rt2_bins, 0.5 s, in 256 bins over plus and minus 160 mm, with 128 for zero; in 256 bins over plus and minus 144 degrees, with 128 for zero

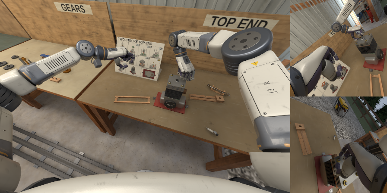R 612 -232 214, 0 0 -100, -86 -51 0, 14, tips 16 27 107, 17 67 108, 7 44 70, -10 40 62, -21 39 56. L 639 84 292, 22 -45 -87, -39 77 -50, 10, tips 18 -29 106, 18 -65 108, 6 -44 74, -10 -40 66, -21 -39 59. Base. Head 0 50. Camera 126 0 632, 64 0 -77, 0 -100 0

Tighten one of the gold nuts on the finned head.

0 128 128 131 128 128 137 220 128 128 127 128 128 128 128 128 130 128 128 130 128 128 129 128 128 128 128 128 128 227 128 128 128 128 128 128 128 128 128 128 128 128 128 128 128 128 128 128 128 128
